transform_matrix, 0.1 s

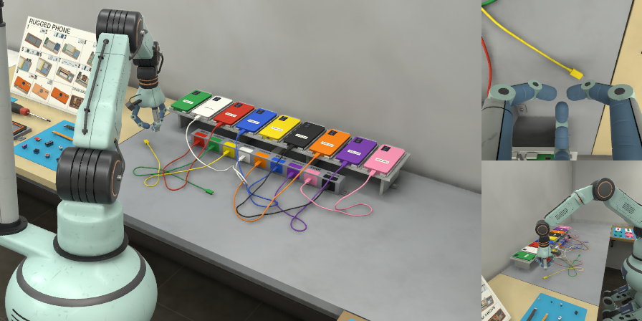R 517 251 60, -1 -1 -100, 57 82 -1, 16, tips 0 -16 132, 14 8 132, -14 8 133. Base. Camera -874 -842 1019, 74 41 -53, 48 -87 0
matrix: -0.824 0.566 -0.009 0.517 0.566 0.824 -0.008 0.251 0.003 -0.012 -1.000 0.060; gripper: 0.016; thumb: 0.000 -0.016 0.132; index: 0.014 0.008 0.132; middle: -0.014 0.008 0.133
base: 0.000 0.000 0.000

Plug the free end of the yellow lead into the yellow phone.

matrix: -0.818 0.576 -0.003 0.516 0.576 0.818 -0.002 0.254 0.001 -0.003 -1.000 0.051; index: 0.013 0.008 0.132; middle: -0.013 0.007 0.133
base: 0.000 0.000 0.001
